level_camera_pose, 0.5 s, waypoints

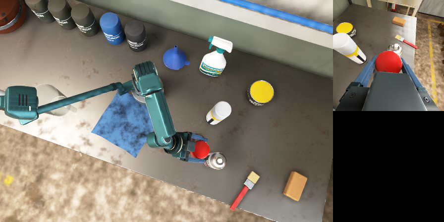R 138 810 30, 70 71 -11, -15 0 -99, 65. Camera 1913, 1 98 21, 100 -1 0
R535703258570571489485500401065

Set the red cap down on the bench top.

R527735262570571501502500400055
